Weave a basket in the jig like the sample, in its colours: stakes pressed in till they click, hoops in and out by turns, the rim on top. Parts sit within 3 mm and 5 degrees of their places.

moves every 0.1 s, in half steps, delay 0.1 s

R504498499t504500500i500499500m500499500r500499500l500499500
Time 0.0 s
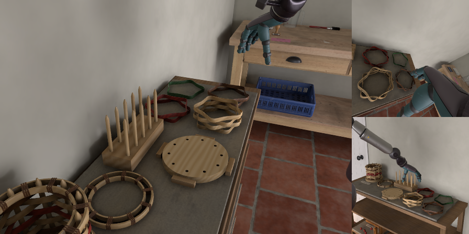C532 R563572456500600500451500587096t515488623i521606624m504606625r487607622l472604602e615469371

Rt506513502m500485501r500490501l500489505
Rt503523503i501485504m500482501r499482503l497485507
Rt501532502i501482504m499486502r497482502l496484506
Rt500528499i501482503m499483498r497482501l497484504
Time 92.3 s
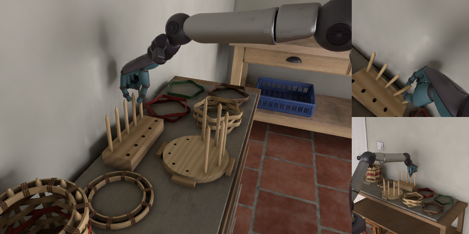C532 R475596431493600502402493520000t520534625i522560625m506535574r491533567l480534560e582532384

Rt501506499i500497499
Rt501507499
Rt501507498
Rt502508498
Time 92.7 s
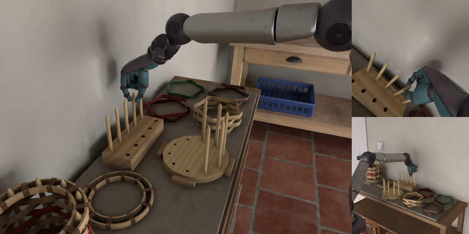C532 R475596431493600502402493520000t520538625i522560625m506535574r491533567l480534560e582532384

Rt502508498
Rt501508498
Rt501508498
hold
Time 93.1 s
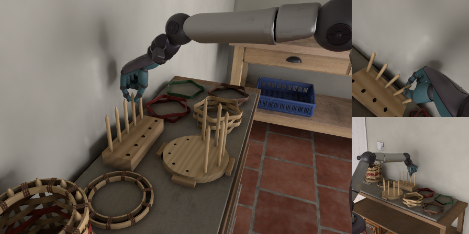C532 R475596431493600502402493520000t521541624i522561625m506535574r491533567l480534560e582532384

R504490501e495502495
R504476501
R502460500
R502452500
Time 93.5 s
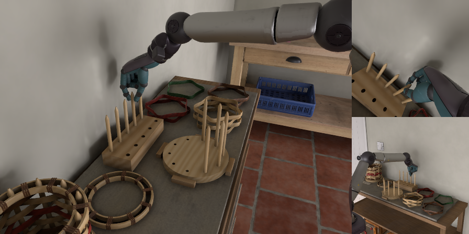C532 R475594431493600502402493520000t521541625i522562625m506535574r491533567l480534560e582532383

R502448500
R502448500
R522452495
R554462485
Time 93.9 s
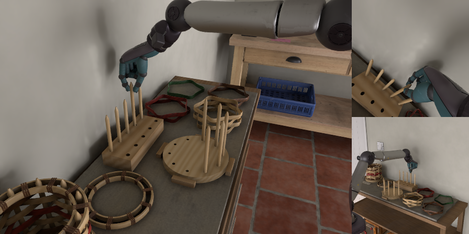C532 R475587430493600502402493520000t521541625i522562625m506535574r491533567l480534560e583532383

R591474472
R616488462
R628504459
R634514458
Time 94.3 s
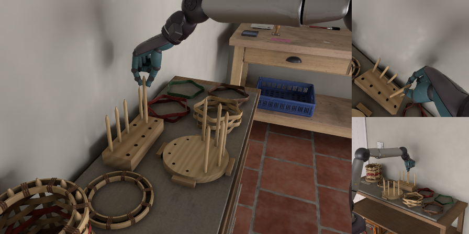C532 R487582427493600502402492521000t521541624i522562625m506535574r491533567l480534560e594522378

R620524462
R593534470
R560534480
hold
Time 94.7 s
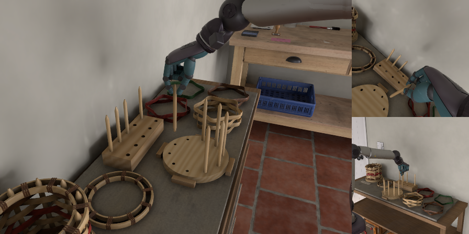C532 R507585420492600502402492520000t521541624i522562625m506535574r491533567l480534560e613514373

hold
R504500499
hold
hold
hold
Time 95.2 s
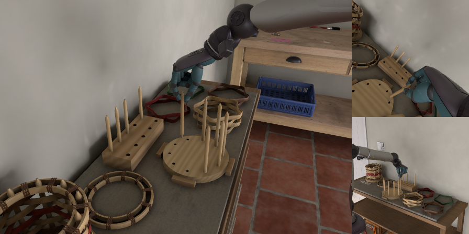C532 R511588418493600502402493520000t521541624i522562625m506535574r491533567l480534560e615513373

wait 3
R511502505
R519506510
R524508513
R524510511
R517506508
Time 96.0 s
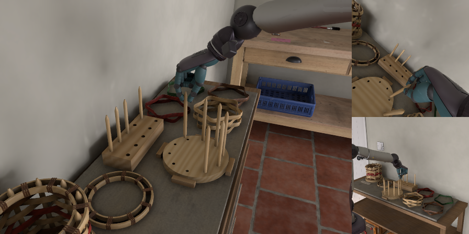C532 R514589420493600502402493520000t521541624i522562625m506535574r491533567l480534560e616513373

hold
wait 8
R504500497
hold
R504502497
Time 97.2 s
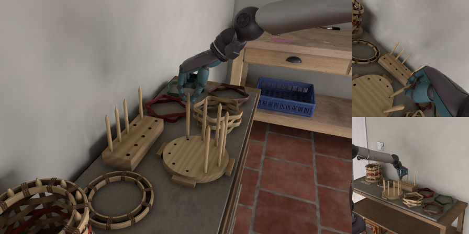C532 R515590420493600502402493520000t521541624i522562625m506535574r491533567l480534560e617512373

R504504499
R502506500
R502506502
R502508500
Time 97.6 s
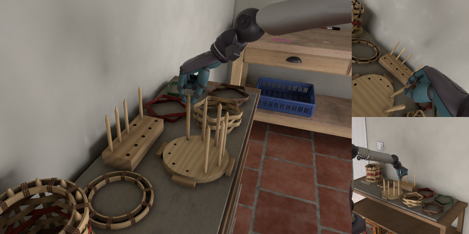C532 R515591420493600502402493520000t521541624i522562625m506535574r491533567l480534560e617512373

R504510499
R504512499
R502510502
hold
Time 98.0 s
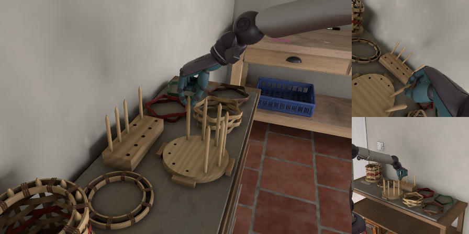C532 R515593420493600502402493520000t521541624i522562625m506535574r491533567l480534560e617512373

R502502500
hold
hold
hold
Rt504498499i500502500
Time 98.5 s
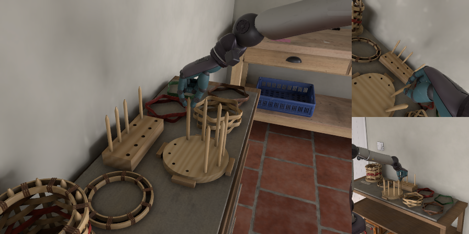C532 R515594420493600502402493520000t521541624i522562625m506535574r491533567l480534560e617512373

Rt505498499
Rt506498499i499502500
Rt503496500i499502500
Rt498495501i500502500
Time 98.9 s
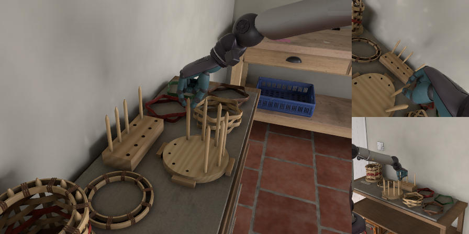C532 R515594420493600502402493520000t526540624i522564625m506535574r491533567l480534560e617512373

Rt495495501
Rt495495501
Rt496496500
Rt498496500i499500500
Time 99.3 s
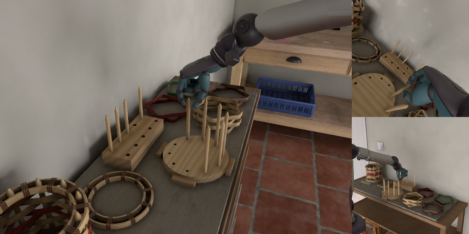C532 R515594420493600502402493520002t523534625i522566625m506535574r491533567l480534560e617512373

Rt498496500
hold
hold
Rt500499500
